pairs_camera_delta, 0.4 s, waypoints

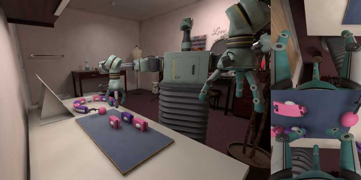R -113 82 793, 3 98 20, -19 -19 96, 63, tips 0 -40 147, 34 20 147, -34 20 146. L 300 26 416, 2 97 22, -94 -6 35, 142, tips 0 82 147, 71 -41 147, -71 -41 147. Base. Camera 356, -2 -97 -22

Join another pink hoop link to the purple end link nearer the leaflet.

R: position x=+90 y=+21 z=-98 rotation rx=-0.1 ry=-43.8 rz=-9.2 grip=-1 thumb thumb_x=+0 thumb_y=+0 thumb_z=-1 index index_x=+0 index_y=+0 index_z=-1 middle middle_x=+0 middle_y=+0 middle_z=+0 | L: position x=+1 y=+0 z=+0 rotation rx=+0.0 ry=+0.0 rz=+0.1 | base forward=+1 left=+0 turn_left=+0.1
